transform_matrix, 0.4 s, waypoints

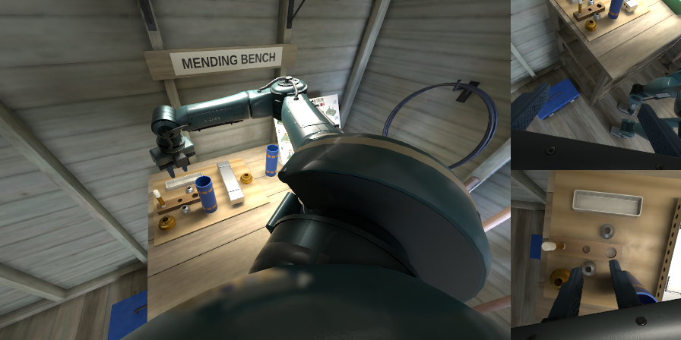R 528 -292 192, 31 -7 -95, -21 -98 0, 34. L 377 246 345, 16 -67 -73, -98 -20 -2, 110. Base. Head -57 41. Camera 75 -71 574, 41 -63 -66, -84 -54 0
right matrix: 0.928 -0.210 0.308 0.528 -0.199 -0.978 -0.066 -0.292 0.315 0.000 -0.949 0.192; gripper: 0.034
left matrix: 0.131 -0.979 0.156 0.377 -0.716 -0.203 -0.668 0.246 0.686 -0.024 -0.728 0.345; gripper: 0.110
base: 0.000 0.000 0.000
head: -0.997 0.720

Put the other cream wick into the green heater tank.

right matrix: 0.949 -0.018 0.315 0.594 -0.018 -1.000 -0.003 -0.220 0.315 -0.002 -0.949 0.170; gripper: 0.037
left matrix: 0.131 -0.979 0.156 0.377 -0.715 -0.202 -0.669 0.246 0.686 -0.024 -0.727 0.345
